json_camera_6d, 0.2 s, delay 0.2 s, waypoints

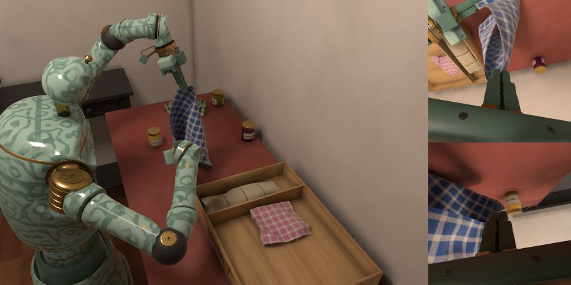R -136 41 1261, -28 1 96, -93 24 -27, 2. L -104 -189 1186, 35 79 50, 21 -58 79, 2. Base. Camera 906, -1 -80 -60
{"right": {"position": [-0.136, 0.041, 1.261], "rotation": [0.232, 0.971, 0.053, -0.933, 0.237, -0.270], "gripper": 0.002}, "left": {"position": [-0.104, -0.189, 1.186], "rotation": [-0.915, 0.169, 0.366, 0.206, -0.584, 0.785], "gripper": 0.002}, "base": [0.000, 0.000, 0.000]}

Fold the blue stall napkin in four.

{"right": {"position": [-0.108, 0.041, 1.226], "rotation": [0.281, 0.956, -0.080, -0.933, 0.253, -0.255], "gripper": 0.003}, "left": {"position": [-0.103, -0.197, 1.195], "rotation": [-0.931, 0.334, 0.149, -0.036, -0.491, 0.871], "gripper": 0.003}, "base": [0.000, 0.000, 0.000]}
